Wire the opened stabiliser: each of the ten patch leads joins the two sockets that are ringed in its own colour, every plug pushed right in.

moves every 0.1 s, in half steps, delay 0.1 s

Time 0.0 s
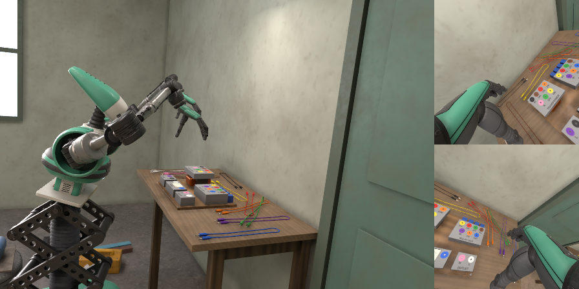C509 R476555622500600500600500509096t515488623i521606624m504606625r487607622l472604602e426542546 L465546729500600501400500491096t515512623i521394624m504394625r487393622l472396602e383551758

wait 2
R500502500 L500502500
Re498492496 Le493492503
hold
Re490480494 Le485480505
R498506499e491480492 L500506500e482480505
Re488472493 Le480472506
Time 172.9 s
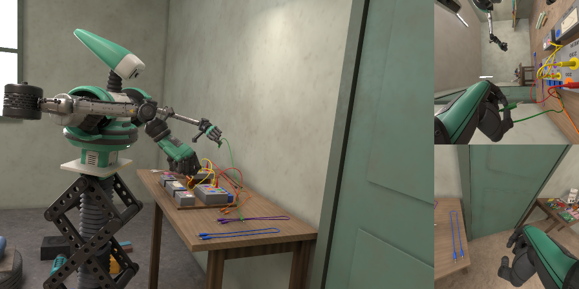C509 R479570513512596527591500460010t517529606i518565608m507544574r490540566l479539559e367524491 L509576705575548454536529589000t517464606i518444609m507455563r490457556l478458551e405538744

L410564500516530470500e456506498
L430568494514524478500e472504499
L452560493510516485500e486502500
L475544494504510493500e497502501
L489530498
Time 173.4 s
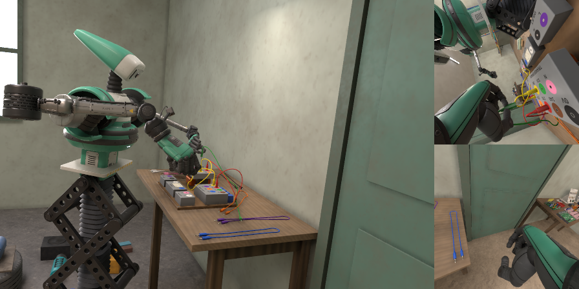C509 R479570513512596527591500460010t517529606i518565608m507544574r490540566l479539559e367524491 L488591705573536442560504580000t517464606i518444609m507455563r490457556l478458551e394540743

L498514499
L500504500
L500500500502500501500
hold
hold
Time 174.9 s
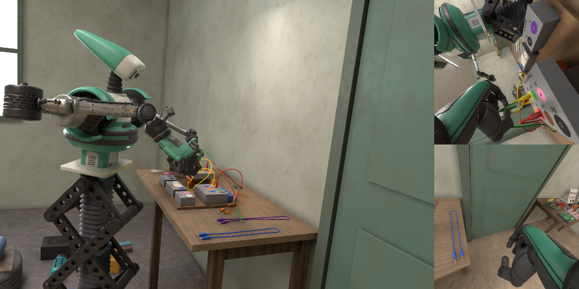C509 R479570513512596527591500460010t517529606i518565608m507544574r490540566l479539559e367524491 L487595704572537441562504578000t517464606i519444609m507455563r490457556l478458551e395540743

hold
hold
hold
hold
hold
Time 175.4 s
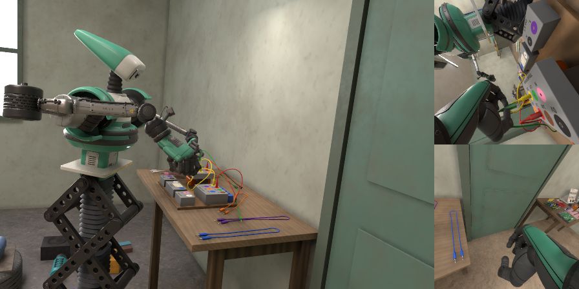C509 R479570513512596527591500460010t517529606i518565608m507544574r490540566l479539559e367524491 L487595704572537441562504578000t517464606i519444609m507455563r490457556l478458551e395540743

hold
hold
L496518500
L494536498499500497500
L494538498
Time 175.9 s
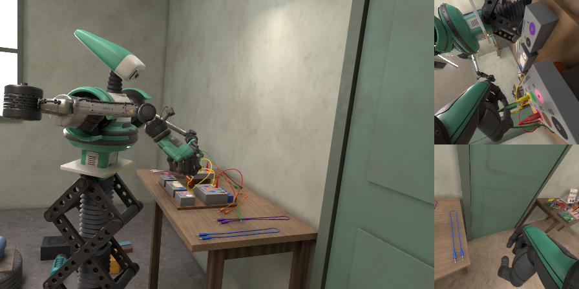C509 R479570512512596527591500460010t517529606i518565608m507544574r490540566l479539559e367524491 L486597704572537441562504578000t517464606i519444609m507455563r490457556l478458551e395540743

L497526501
L499516502
L500510500
L500508500
L500506500
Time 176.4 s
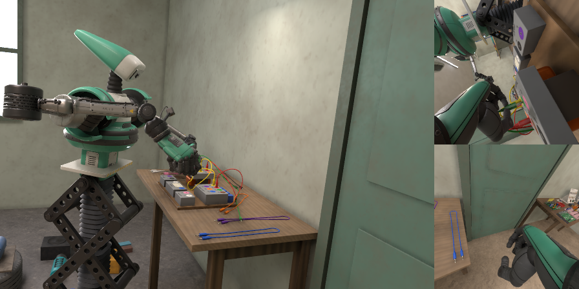C509 R479570513512596527591500460010t517529606i518565608m507544574r490540566l479539559e367524491 L486603704573536441562503578000t517464606i519444609m507455563r490457556l478458551e397540743

hold
hold
hold
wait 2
L501506503
L501514503
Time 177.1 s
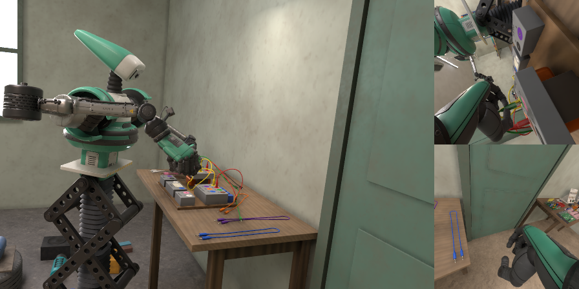C509 R479570512512596527591500460010t517529606i518565608m507544574r490540566l479539559e367524491 L486603704573536441562503578000t517464606i519444609m507455563r490457556l478458551e398540743

L503518502
L503520502
L502520504
L502522504
L502524504e521492501
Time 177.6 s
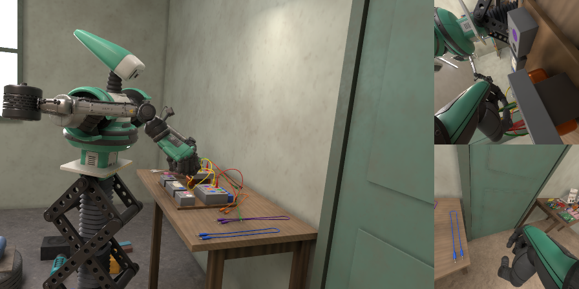C509 R479570512512596527591500460010t517529606i518565608m507544574r490540566l479539559e367524491 L486606704573535441562503578000t516464606i519444609m507455563r490457556l478458551e400541743

L504528505e523490501
L504534505t506476483i506525480e526494500
L502536504e523498501
L503530502
hold
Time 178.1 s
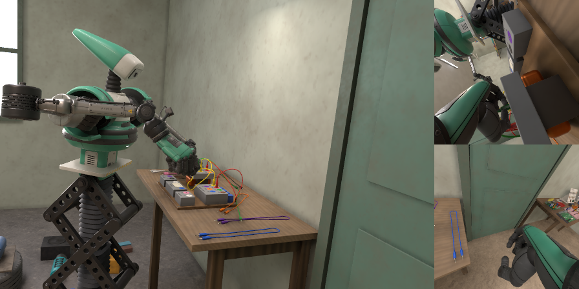C509 R479570512512595527591500460010t517529606i518565608m507544574r490540566l479539559e367524491 L486609704573535441562503578000t512463605i518443610m507455563r490457556l478458551e404539744

L502512501
L502504501
L502502501502500501500
hold
hold
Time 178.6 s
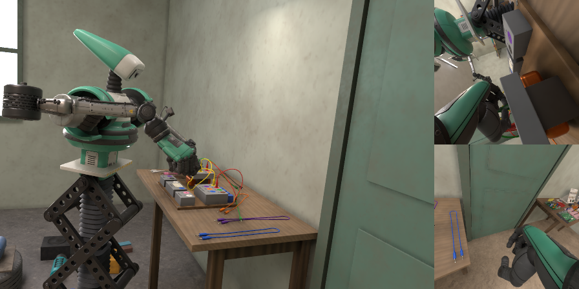C509 R479570512512596527591500460010t517529606i518565608m507544574r490540566l479539559e367524491 L486609704572536441562504579000t513463605i518443610m507455563r490457556l478458551e404539744

hold
L502500501500500500500
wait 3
L500500500
hold
hold
